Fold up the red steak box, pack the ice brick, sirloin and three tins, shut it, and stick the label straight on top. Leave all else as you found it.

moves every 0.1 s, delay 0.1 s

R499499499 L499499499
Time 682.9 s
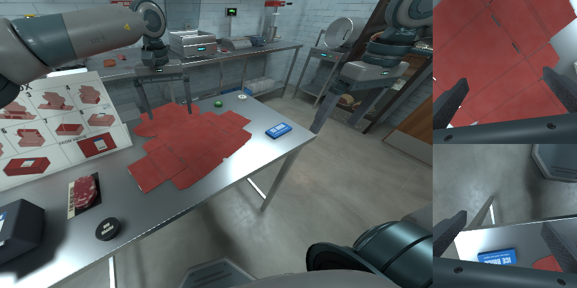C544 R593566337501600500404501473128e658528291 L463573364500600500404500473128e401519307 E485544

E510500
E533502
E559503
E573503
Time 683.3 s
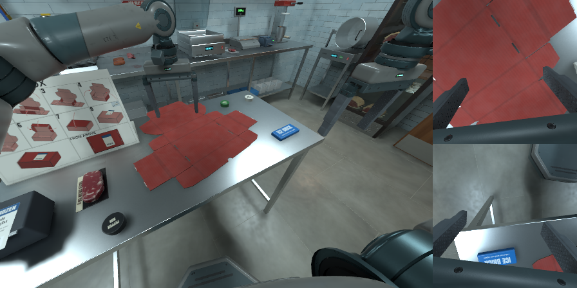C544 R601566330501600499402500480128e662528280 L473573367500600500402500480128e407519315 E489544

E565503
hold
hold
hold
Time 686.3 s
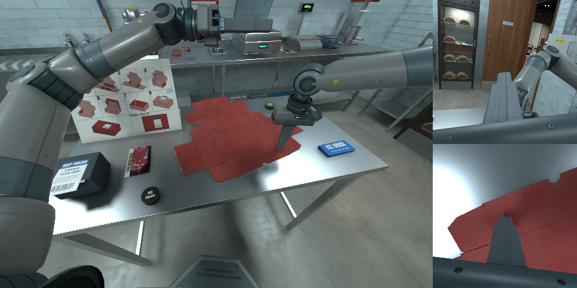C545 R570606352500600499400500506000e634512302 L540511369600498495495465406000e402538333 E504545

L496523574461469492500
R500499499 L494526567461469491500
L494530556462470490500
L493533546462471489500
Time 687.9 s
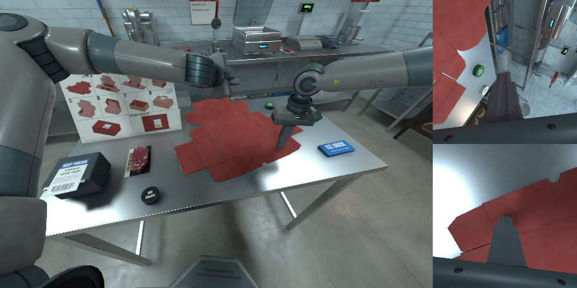C544 R569606352500600500400500506000e634512302 L523564397543548576472427562000e410517331 E504545

L440554470464467492500e485506496
L437551470465466493500e482506495
L435548469466466494500e479508494
L434545468467465494500e476511493
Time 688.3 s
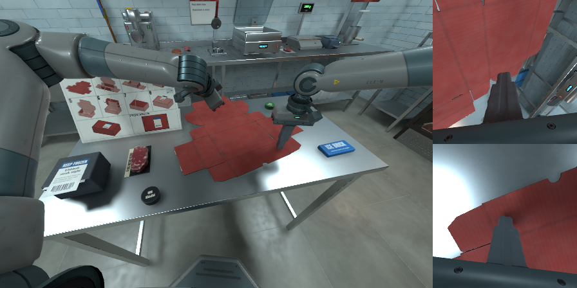C545 R570606352500600500400500506000e634512302 L504581388523573564441458569000e404519329 E504545

L433542465468465495500e474511491
L433539463468464496500
L434536459468463497500
L435533456467462497500
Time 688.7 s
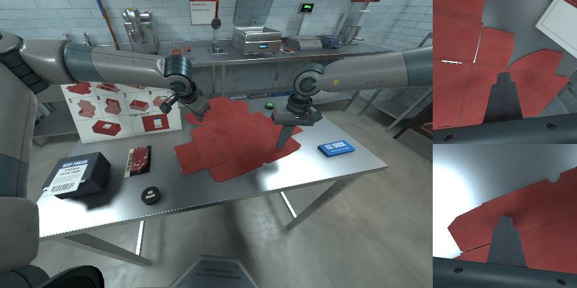C544 R570606352500600500400500506000e634512302 L482595377507591540415484551000e395523326 E504545

L438528453467462498500
L443522453469464498500
L460514464477474499500
hold
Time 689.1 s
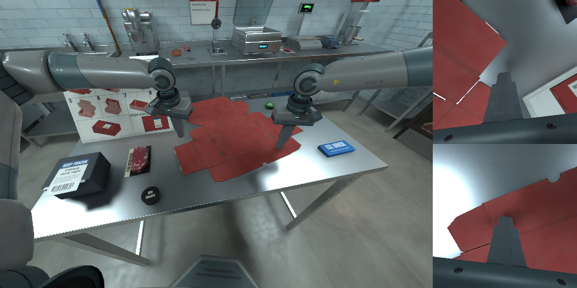C544 R570606352500600500400500506000e634512302 L463605362500600508401499515000e385528321 E504545

L492502492
hold
hold
hold
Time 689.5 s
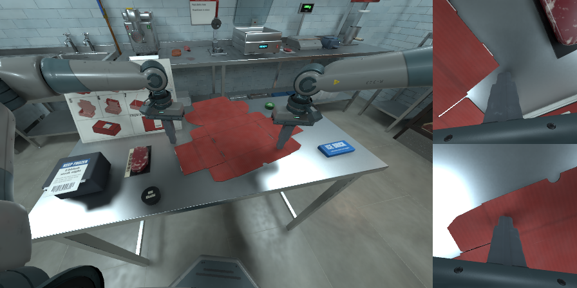C544 R570606352500600500400500506000e634512302 L460606359500600500400500507000e384529320 E504545

hold
hold
R500498498
L500499499
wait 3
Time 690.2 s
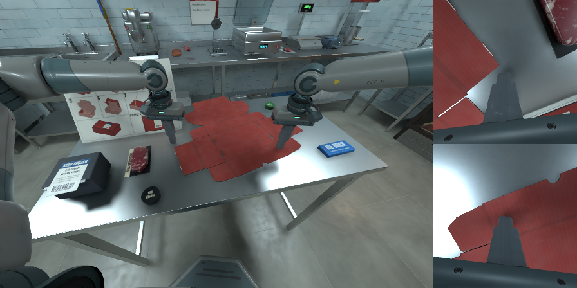C544 R570605352500600500400500506000e634512302 L460606359500600500400500507000e384529320 E504545

R500497499 L500496499e502496501
R500490499e498492502 L500490499e502488500
R500481499e498484502 L500481499e502481500
R500473499e499477501 L500473499e501476501
R500470499e499474502 L500470499e501473501
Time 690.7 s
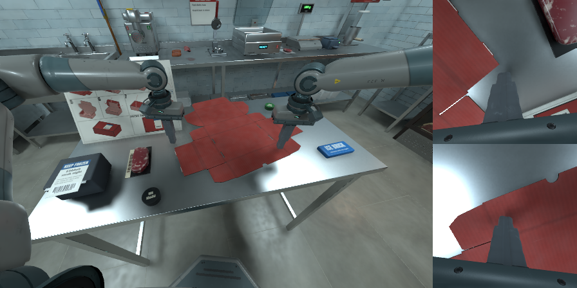C545 R570605352500600500400500506000e634512301 L460605359500600500400500507000e384528320 E504545

R500473499e499474503 L500472499e501473502
R500481499e498480503 L500480499e501480502
hold
hold
